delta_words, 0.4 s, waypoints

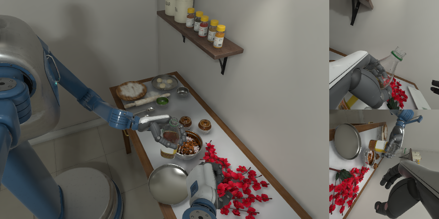R 191 668 353, 74 57 36, -43 0 90, 54, tips 21 29 177, 33 104 178, 9 104 177, -14 57 94, -30 55 85. L 61 720 576, 65 42 -63, -72 8 -69, 26, tips 25 -44 172, 29 -97 175, 6 -85 177, -18 -97 172, -40 -113 155. Camera 958, 0 67 74, 100 0 0

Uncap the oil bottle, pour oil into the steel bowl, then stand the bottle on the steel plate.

R right 1 tipaway 0 open 1i501500500r500500500l500500499 L left 7 down 26 near 75 tipnear 8 cw 4 tipright 2 close 14t502459485i500520496m501514495r500507498l501505500
